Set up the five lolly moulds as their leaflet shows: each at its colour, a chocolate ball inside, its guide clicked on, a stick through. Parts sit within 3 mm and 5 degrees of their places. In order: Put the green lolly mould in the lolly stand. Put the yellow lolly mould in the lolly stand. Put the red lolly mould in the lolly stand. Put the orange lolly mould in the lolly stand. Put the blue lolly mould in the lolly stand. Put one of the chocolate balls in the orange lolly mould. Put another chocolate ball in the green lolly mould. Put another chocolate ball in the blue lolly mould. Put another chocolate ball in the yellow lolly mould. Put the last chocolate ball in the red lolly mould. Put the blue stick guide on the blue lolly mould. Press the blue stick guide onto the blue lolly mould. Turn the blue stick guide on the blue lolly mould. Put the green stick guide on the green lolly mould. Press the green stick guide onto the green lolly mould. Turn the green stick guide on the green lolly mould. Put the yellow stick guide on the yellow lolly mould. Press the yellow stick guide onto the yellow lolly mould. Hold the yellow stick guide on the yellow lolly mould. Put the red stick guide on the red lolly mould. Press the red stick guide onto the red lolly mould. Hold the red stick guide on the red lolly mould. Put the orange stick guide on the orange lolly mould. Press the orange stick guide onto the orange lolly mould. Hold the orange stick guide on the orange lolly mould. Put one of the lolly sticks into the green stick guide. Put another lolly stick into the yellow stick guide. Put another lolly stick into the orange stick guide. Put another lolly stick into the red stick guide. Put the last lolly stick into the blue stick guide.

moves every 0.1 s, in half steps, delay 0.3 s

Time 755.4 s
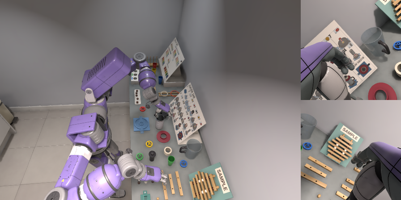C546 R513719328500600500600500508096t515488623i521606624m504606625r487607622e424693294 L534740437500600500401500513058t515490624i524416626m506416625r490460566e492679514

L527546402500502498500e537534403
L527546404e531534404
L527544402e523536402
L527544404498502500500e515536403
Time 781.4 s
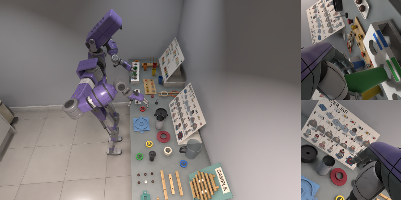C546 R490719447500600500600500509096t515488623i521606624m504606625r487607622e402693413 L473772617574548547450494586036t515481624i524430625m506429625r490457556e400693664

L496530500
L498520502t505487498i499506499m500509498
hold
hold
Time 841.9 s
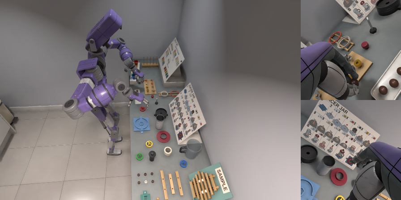C546 R490719447500600500600500509096t515488623i521606624m504606625r487607622e402693413 L487777577500600500404500529011t515466625i524441626m506439626r490458559e435720652

L491478612
L485478613500502500500
L477482610
L473484612500502500500
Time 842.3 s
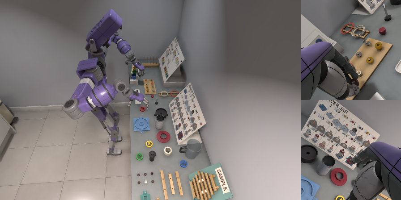C546 R490719447500600500600500509096t515488623i521606624m504606625r487607622e402693413 L487773600500600500405500530011t515466625i524441626m506439626r490458559e418705662

L467490609
L465494607500502502500e444456492
L466500601500502500500
L469506589500502500500
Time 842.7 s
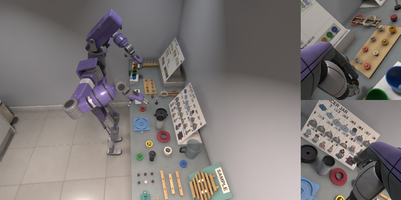C546 R490719447500600500600500509096t515488623i521606624m504606625r487607622e402693413 L482769623501600500405501532011t515466625i524441626m506439626r490458559e402690664

L472514574
L481522552
L489526531502502500500
L494526518
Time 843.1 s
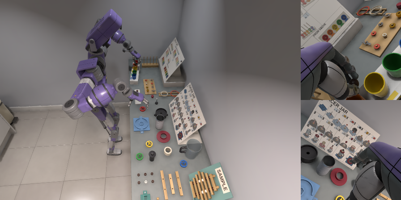C546 R490719447500600500600500509096t515488623i521606624m504606625r487607622e402693413 L476769643500600500405500532011t515466625i524441626m506439626r490458559e392682663

L495518506
L498506502500502500500
L500500500
hold
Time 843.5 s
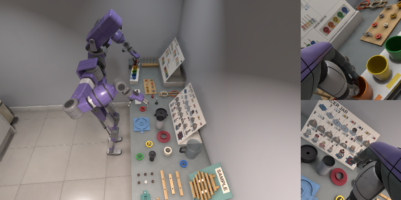C546 R490719447500600500600500509096t515488623i521606624m504606625r487607622e402693413 L474774649500600501406500533011t515466625i524441626m506439626r490458559e392682663

hold
hold
Lt501496499i499502499m500502499
Lt500499500i500501500m500501500
Lt500501500i500499500m500499500
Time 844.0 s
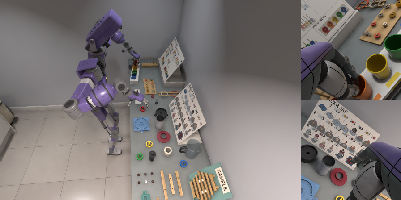C546 R490719447500600500600500509096t515488623i521606624m504606625r487607622e402693413 L474775649500600500406500534011t515466625i524441626m506439626r490458559e392682663

Lt500501500i500498500m500498500
Lt500502500i500497500m500497500
Lt500503500i500497500m500497500
Lt500508500i500493500m500492500r500501503
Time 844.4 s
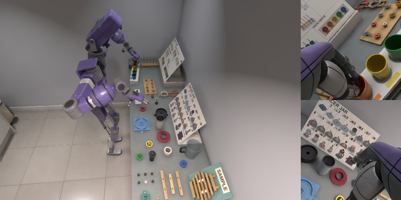C546 R490719447500600500600500509096t515488623i521606624m504606625r487607622e402693413 L474775649500600500406500534013t515468625i524440626m507438626r490458559e392682663

Lm500495500r500501505
Lr500501505
hold
Lt500500499r500500502
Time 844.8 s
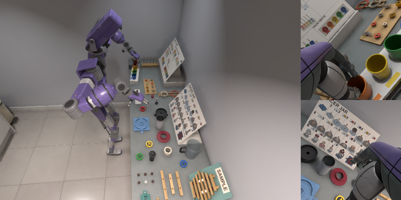C546 R490719447500600500600500509096t515488623i521606624m504606625r487607622e402693413 L474775649500600500406500534025t515473625i524434626m507432626r490459561e392682663

hold
hold
hold
L500492496
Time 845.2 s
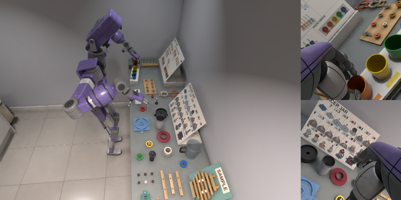C546 R490719447500600500600500509096t515488623i521606624m504606625r487607622e402693413 L474775649500600500406500534029t515475625i524431626m507431626r490459565e392682663

L503474488
L509466467
L519474436
L525488410
L529498396498500500500
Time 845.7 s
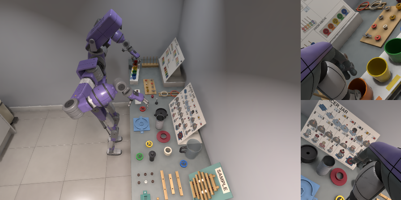C546 R490719447500600500600500509096t515488623i521606624m504606625r487607622e402693413 L474771647500600501406500534029t515475624i524431626m507431626r490459566e391682662

L529502394
L529504390
L527506392
L525508390
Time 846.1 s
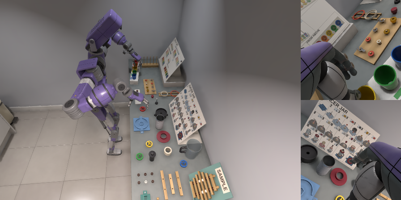C546 R490719447500600500600500509096t515488623i521606624m504606625r487607622e402693413 L479769629500600500406500534029t515475624i524431626m507431626r490459566e395683663

L523508392
L519510389
L515512393e587568477
L511512393
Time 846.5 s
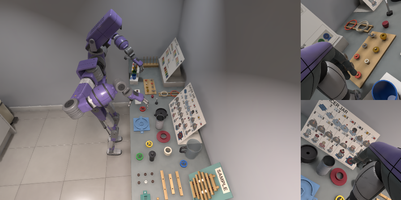C546 R490719447500600500600500509096t515488623i521606624m504606625r487607622e402693413 L484770607500600500406500534029t515475624i524431626m507431626r490459566e407695664

L507512390
L503514388
L501516390
L497518389e580572422
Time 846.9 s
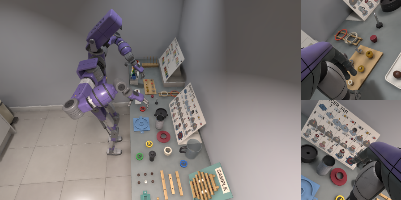C546 R490719447500600500600500509096t515488623i521606624m504606625r487607622e402693413 L487773585500600500406500534029t515475624i524431626m507431626r490459566e424709659

L495518389e575566415
L495520391500500500500e566562408
L494526401
L494528417
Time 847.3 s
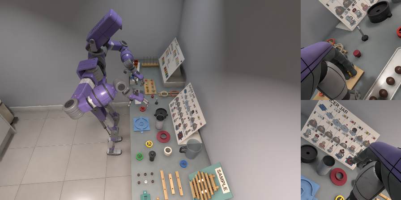C546 R490719447500600500600500509096t515488623i521606624m504606625r487607622e402693413 L486776562500600500406500534029t515475624i524431626m507431626r490459566e441725646

L494532437
L498532460
L498528480
L499516492
